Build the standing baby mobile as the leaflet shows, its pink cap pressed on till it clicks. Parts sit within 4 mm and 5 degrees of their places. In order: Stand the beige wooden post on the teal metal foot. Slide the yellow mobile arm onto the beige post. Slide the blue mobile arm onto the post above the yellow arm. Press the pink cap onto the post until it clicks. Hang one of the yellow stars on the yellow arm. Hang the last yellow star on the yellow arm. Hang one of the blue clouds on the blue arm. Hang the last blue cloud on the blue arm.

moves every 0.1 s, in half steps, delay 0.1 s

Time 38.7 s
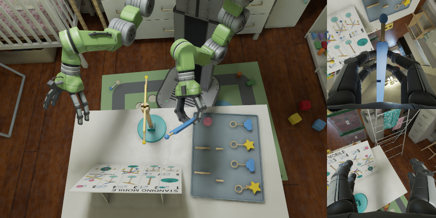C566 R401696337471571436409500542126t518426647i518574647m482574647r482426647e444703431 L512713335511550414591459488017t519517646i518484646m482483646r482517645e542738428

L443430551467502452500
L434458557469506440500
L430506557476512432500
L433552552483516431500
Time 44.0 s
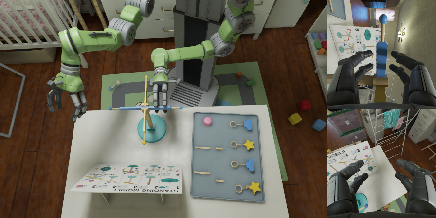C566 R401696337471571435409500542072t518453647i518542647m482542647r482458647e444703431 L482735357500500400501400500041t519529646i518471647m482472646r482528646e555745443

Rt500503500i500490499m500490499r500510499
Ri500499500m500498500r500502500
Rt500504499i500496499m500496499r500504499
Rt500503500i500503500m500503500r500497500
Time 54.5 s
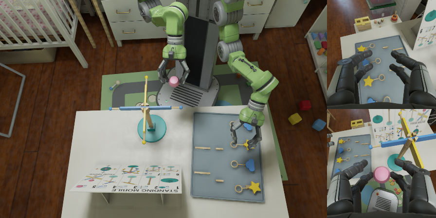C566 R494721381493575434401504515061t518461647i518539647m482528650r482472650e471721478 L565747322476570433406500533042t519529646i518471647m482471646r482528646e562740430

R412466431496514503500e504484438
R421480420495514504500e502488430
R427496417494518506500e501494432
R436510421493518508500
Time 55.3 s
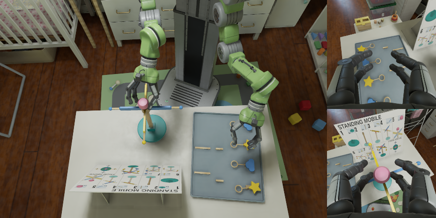C566 R465718354476571434406500533061t518461647i518539647m482528650r482472650e472719459 L565748322476571433406500533042t519529646i518471647m482471646r482528646e562740430

hold
R501502503498500499500
hold
hold
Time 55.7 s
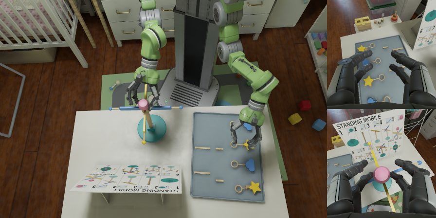C566 R465719355476570433406500533061t518461647i518539647m482528650r482472650e472720459 L565747322476570433406500533042t519529646i518471647m482471646r482528646e562740430

R500506504
R502508505497500501500
R502510505
R500510504
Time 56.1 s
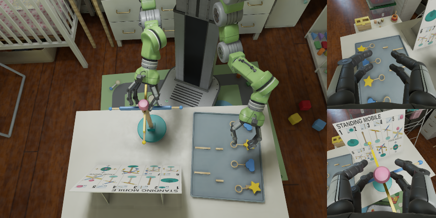C566 R466720355476570433406500533061t518461647i518539647m482528650r482472650e472720460 L565747322476570433406500533042t519529646i518471647m482471646r482528646e562740430

R499510502
R499512502
R499514502
R498514504
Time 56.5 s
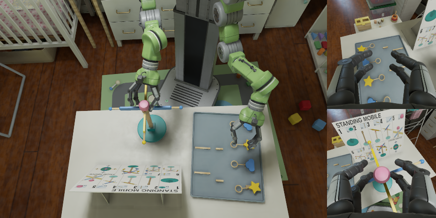C566 R466722355476570432406500533061t518461647i518539647m482528650r482472650e471721461 L565747322476570433406500533042t519529646i518471647m482471646r482528646e562740430

R498514504
R500514504
hold
hold
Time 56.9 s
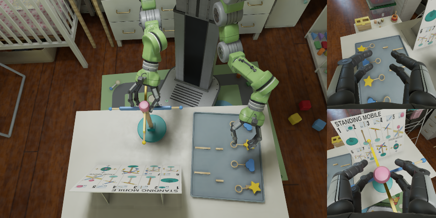C566 R466724355476569432406500533061t518461647i518539647m482528650r482472650e471722462 L565747322476570433406500533042t519529646i518471647m482471646r482528646e562740430

hold
R497504501m500494499r500505499
R497502501m500499500r500500501
R499502502t500499500i500501500m500501500r500499500
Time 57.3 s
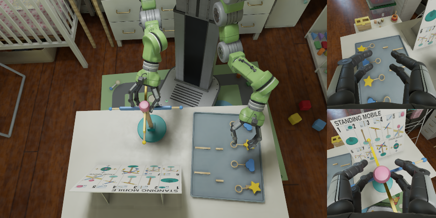C566 R466725355476570432406500533061t518461647i518539647m482528650r482472650e471722462 L565747322476570433406500533042t519529646i518471647m482471646r482528646e562740430

Rt500498500i500502500m500502500r500499500
R500500504t500497500i500503500m500503500r500498499
R498496504t500499500i500501500
R497482501t500501500i500499500m500501499r500499499
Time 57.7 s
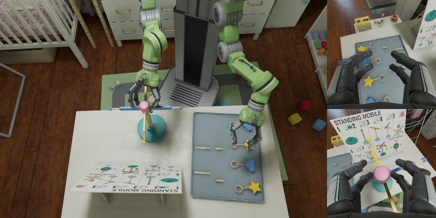C566 R466725355476570432406500533066t518459647i518541647m482531650r482469650e471722462 L565747322476570433406500533042t519529646i518471647m482471646r482528646e562740430

R498468499t500503500i500497500m500502498r500498498
R498466499t500504500i500496500m500505497r500495497
R498470499t500505500i500496500
R497484501t500503500i500497500m500503499r500497499
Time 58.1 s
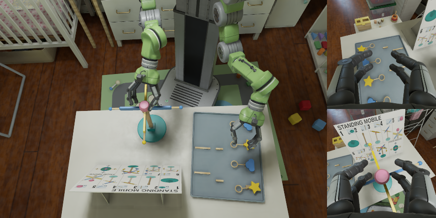C566 R465718354476570432406500533059t518462647i518538647m482534648r482466647e472720460 L565747322476570433406500533042t519529646i518471647m482471646r482528646e562740430

R498494504m500501499
hold
hold
R496476495501500498500 L511516476499500502500
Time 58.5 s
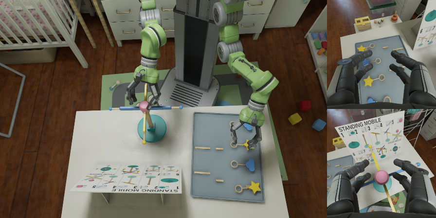C566 R465717354476570432406500533055t518465647i518536647m482535647r482465647e472719459 L565747322476570433406500533042t519529646i518471647m482471646r482528646e562740430

R486454483501498498500 L523534446497498505500
R461464451503496499500m500499500 L538552423494496506500
R435486423504494497500 L551560416493494505500
R421484415502492496500 L561564417492490502500
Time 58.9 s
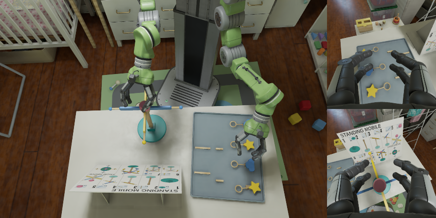C566 R460710347478571433405500532055t518465647i518536647m482535646r482465647e471714452 L571755310475568431405497532042t519529646i518471647m482471646r482528646e564740423

R414472423500490500500 L565564424491488500500
R413458438497490501500 L560568437493488496500
R416452454497490501500 L549570452494490494500
R432458470496492503500 L528562465496492495500
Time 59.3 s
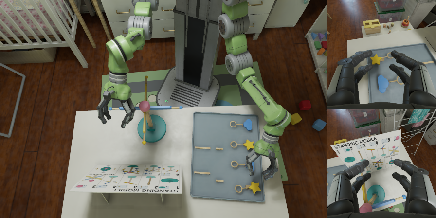C566 R442703330483572433403501525055t518465647i518536647m482535646r482465647e462704437 L584770293480565427403498525042t519529646i518471647m482471646r482528646e569738413

R451468482 L508552477
R474482493497498501500e484490480 L499530490e501496489
R491494500 L498512499e500492496
Le499494497
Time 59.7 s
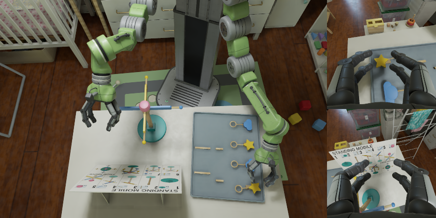C566 R433698326485571431402500522055t518465647i518536647m482535646r482465647e456699431 L586778288483564425403500523042t519529646i518471647m482471646r482528646e571737408

hold
hold
hold
L499498502
hold
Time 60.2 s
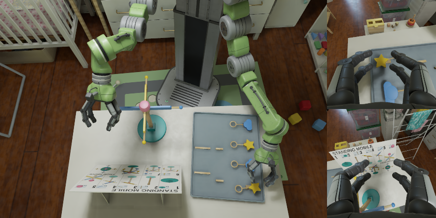C566 R433697326485571431402500522055t518465647i518536647m482535646r482465647e456699431 L586778288483564425403500522042t519529646i518471647m482471646r482528646e571737408

hold
L499500502
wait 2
L498522492
L495544484
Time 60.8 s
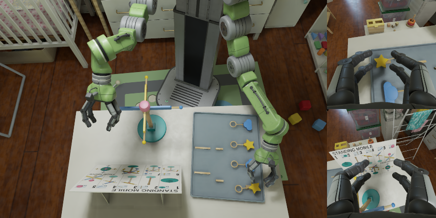C566 R433697326485571431402500522055t518465647i518536647m482535646r482465647e456699431 L586779288483564425403500522042t519529646i518471647m482471646r482528646e571737408

L495550484500502500500
L495542484
L496536486
L495530488
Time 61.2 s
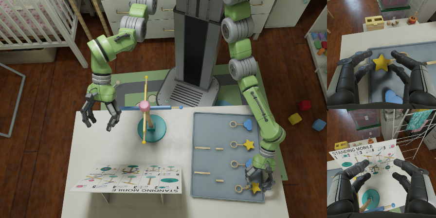C566 R433698326485571431402500522055t518465647i518536647m482535646r482465647e456699431 L585789283482564426403500523042t519529646i518471647m482471646r482528646e572735403

L497518496
Lr500501501
hold
hold
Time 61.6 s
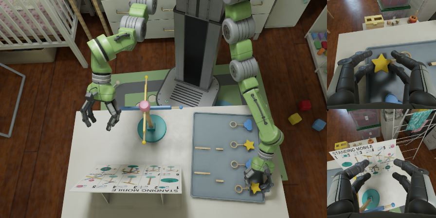C566 R433697326485571431402500522055t518465647i518536647m482535646r482465647e456699431 L585791282482564425403500523042t519529646i518471647m482472646r482528646e572734401

L499500502
L499498502
Lm500499501
L499498502m500499500r500501501
hold
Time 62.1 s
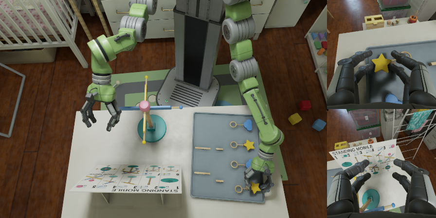C566 R433698326485571431402500522055t518465647i518536647m482535646r482465647e456699431 L585791282482564426403500523042t519529646i518471647m482471647r482529647e572734401

Lr500501500
Lt500512500i500490500m500509500r500494499
Lt500521500i500486501m500512498r500489499
Li500486501m500512498r500487498
Lt500509500i500487500m500511498r500487497
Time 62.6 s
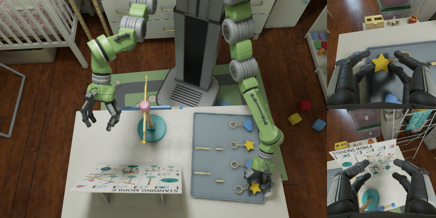C566 R433698326485571431402500522055t518465647i518536647m482535646r482465647e456699431 L585791282482564426403500523061t519540647i518463647m482478646r482524647e572734401

Li500492499m500512497r500486496
Lm500513496
hold
hold
